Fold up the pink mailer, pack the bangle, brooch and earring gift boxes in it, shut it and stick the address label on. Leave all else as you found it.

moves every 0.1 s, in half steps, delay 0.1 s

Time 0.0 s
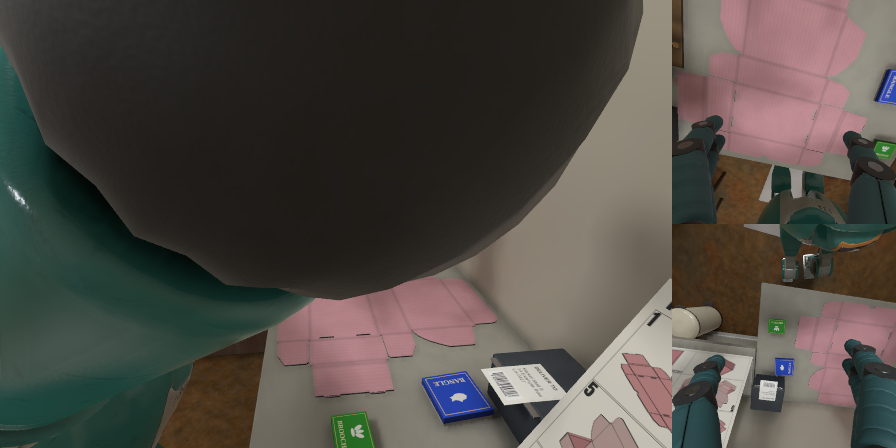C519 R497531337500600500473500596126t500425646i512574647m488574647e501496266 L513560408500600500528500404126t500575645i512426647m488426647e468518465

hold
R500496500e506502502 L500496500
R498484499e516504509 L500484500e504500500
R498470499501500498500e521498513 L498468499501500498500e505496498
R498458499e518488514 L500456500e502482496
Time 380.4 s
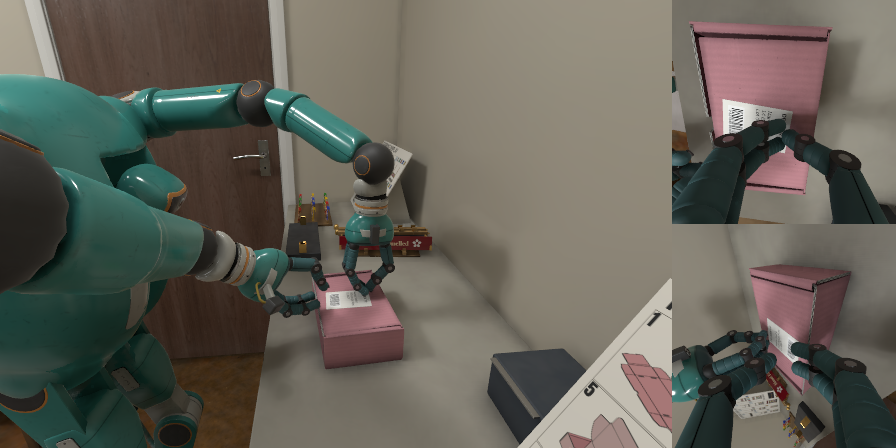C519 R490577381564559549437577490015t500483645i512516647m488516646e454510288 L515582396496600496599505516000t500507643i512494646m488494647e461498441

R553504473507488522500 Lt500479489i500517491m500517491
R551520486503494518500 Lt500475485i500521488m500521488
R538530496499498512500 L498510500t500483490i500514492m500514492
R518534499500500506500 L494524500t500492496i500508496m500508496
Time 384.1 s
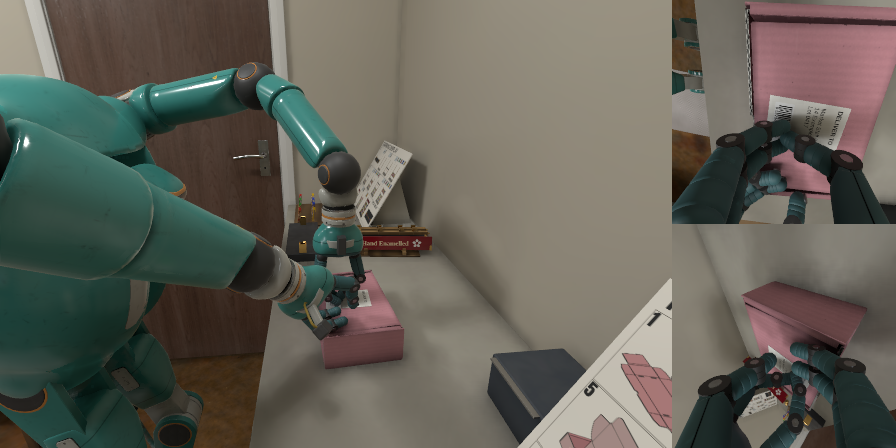C519 R502582376551566556427567488015t500483645i512515647m488516646e451502285 L500584391496600496599504516000t500505641i512498644m488498645e460490442

R498468492t500481500i500543497m500519500 L500450510t500530503i500474503m500471503e491458512
R495454478i500538496 L501432530t500528501i500473500m500473500e490446532
R498454462i500525495m500507500 L495438554t500518500i500480499m500480498
R501468444i500492500 L494458576i500488499m500490498
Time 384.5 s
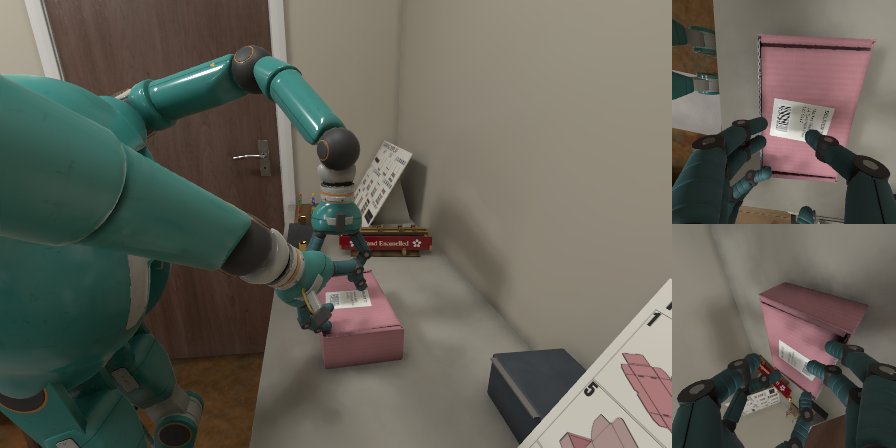C519 R502574372551565556427567488063t500465646i512556645m488534646e449495283 L500573395496600496599504516048t500535645i512470648m488469649e459482446

R501480434i500479502 L494472590t500502500i500495499m500496499e488460574
R503484430i500477503 L493478594t500499501e485462571
R503482430 L494476592i500501500
R501486430 L491478594i500501500m500501500
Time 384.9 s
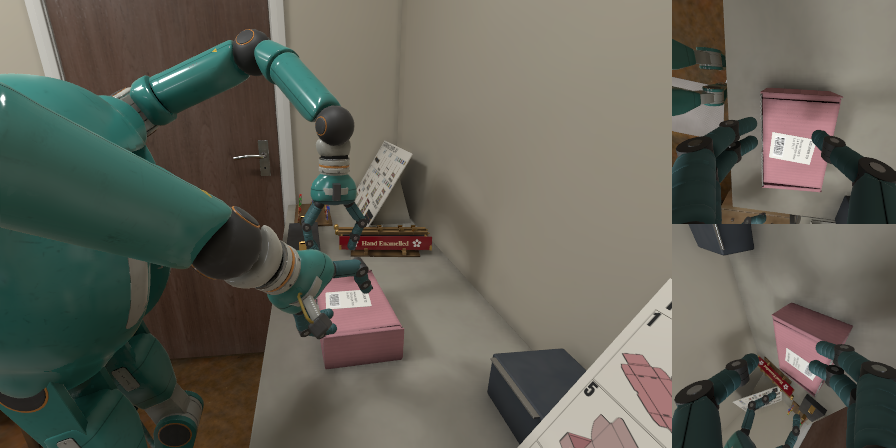C519 R503569358551565556427567488057t500463645i512540646m488535646e438487277 L498566414496600496599504516059t500539645i512463647m488463647e456472462

R503486438i500497500 L496478582e479478561
R502492454 L497486560t500499500
R501496472 L498492536
R501502488 Lt500499500i500501499
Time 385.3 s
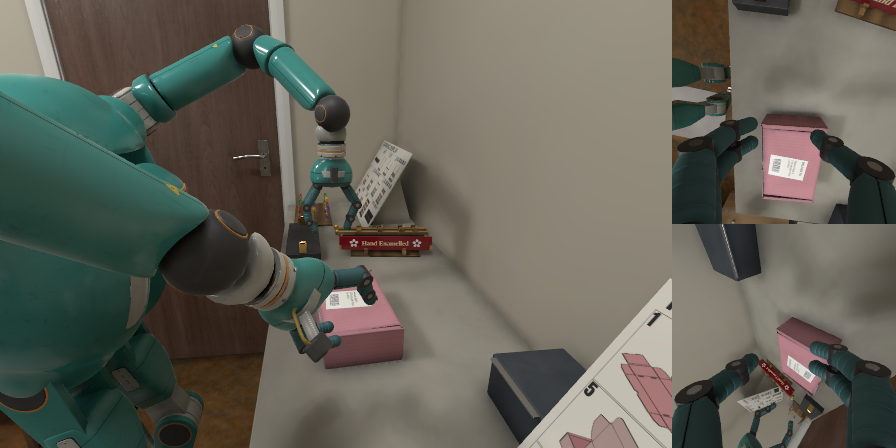C519 R503566346551565556427567488055t500463645i512536647m488535646e431480274 L497562430496600495599504516057t500538645i512463647m488464647e452467475

R500502498
L500502500
hold
hold
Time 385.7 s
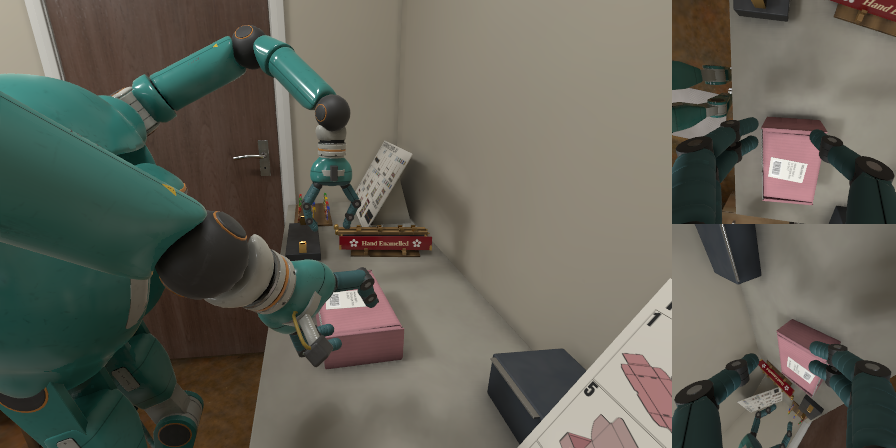C519 R503566345551565556427567488055t500463645i512536647m488535646e430479274 L497561431496600496599505516056t500537645i512464646m488464647e451467477

hold
hold
hold
hold
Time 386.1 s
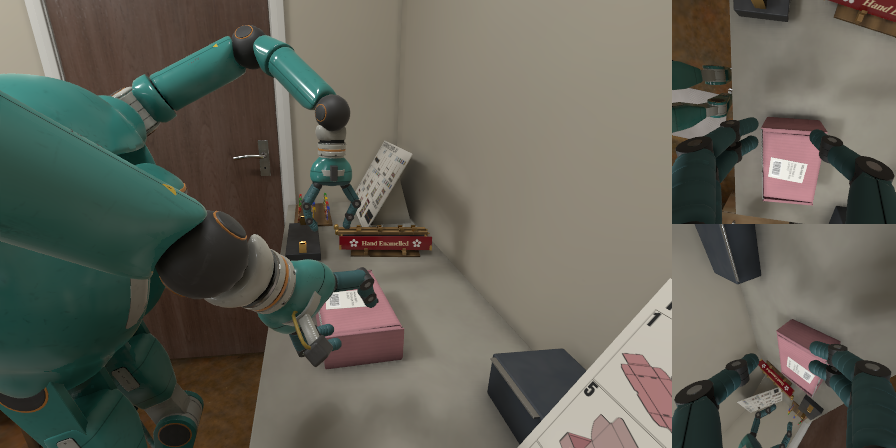C519 R503566345551565556427567488055t500463645i512536647m488535646e430479274 L497561431496600496599505516056t500537645i512464646m488464647e451467477

done
